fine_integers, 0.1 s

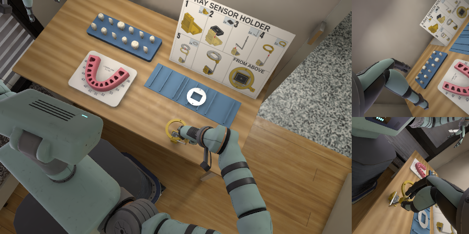R 392 -175 151, -1 1 -100, -10 100 1, 16, tips 13 24 104, 18 53 106, 3 54 106. L 385 408 349, 0 0 -100, -100 0 0, 81, tips 13 10 103, 18 -89 104, 3 -90 105. Base. Camera 228 -260 961, 24 20 -95, 65 -76 0
39190,-17477,15106,1495,-31332,-132,1644,1315,2433,10444,1754,5288,10563,344,5386,10550,38457,40794,34943,22192,-22190,-24,8060,1269,1036,10330,1783,-8906,10425,344,-8955,10524,0,0,0

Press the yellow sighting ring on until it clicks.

39189,-17475,15110,1494,-31333,-132,827,1265,2823,10444,1754,4747,10556,344,4850,10546,38452,40777,34951,22190,-22188,-20,8060,1269,1036,10330,1783,-8906,10425,344,-8955,10524,-19,3,1
